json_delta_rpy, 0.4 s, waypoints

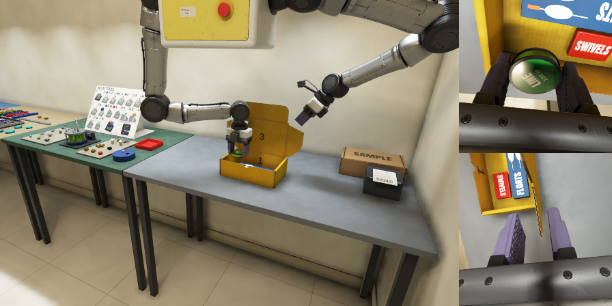R 283 -223 249, 3 61 -79, 100 -5 1, 30. L 182 1 106, 0 1 -100, -6 -100 -1, 55. Base. Camera -758 -396 503, 84 39 -37, 43 -90 2

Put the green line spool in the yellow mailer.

{"right": {"position": {"x": 0.9, "y": -0.2, "z": -0.2}, "rotation": {"roll": 0.1, "pitch": 0.0, "yaw": 0.0}}, "left": {"position": {"x": -1.9, "y": -5.3, "z": -12.0}, "rotation": {"roll": -0.2, "pitch": 0.1, "yaw": 0.1}, "grip": 0.57}, "base": {"forward": 0.1, "left": 0.1, "turn_left": 0.0}}
